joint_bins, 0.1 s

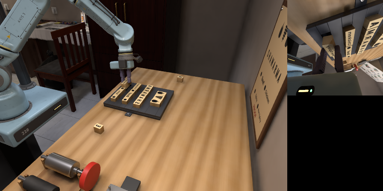R joints -54 38 -21 100 -22 54 121, 497 281 58, 17 -26 -95, 98 -1 18, 21. Torso joints 448. Base. Camera 843 -388 449, -32 78 -54, 93 37 -1

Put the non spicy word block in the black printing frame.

128 129 128 129 128 127 129 46 128 128 128 128
